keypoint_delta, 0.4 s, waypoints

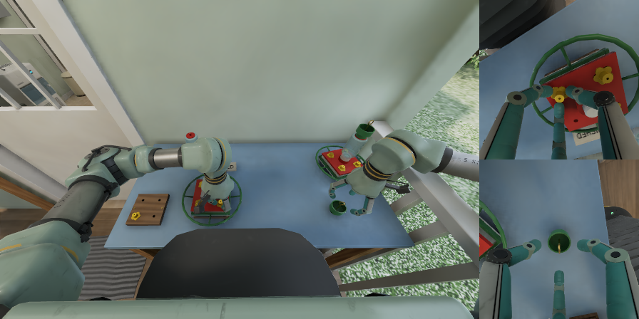R 362 505 262, 0 100 0, -77 0 -63, 65, tips 0 -40 147, 35 20 147, -35 20 147. L -65 516 259, 0 100 0, -100 0 -6, 25, tips 0 21 146, 17 -10 146, -18 -10 146. Base. Camera 598, 0 75 66, 100 0 0

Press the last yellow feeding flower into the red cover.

R500500500504500503497500497t500500500i500500500m500500500 L483467499507501501498501500t500499500i500500500m501500500 B500500500
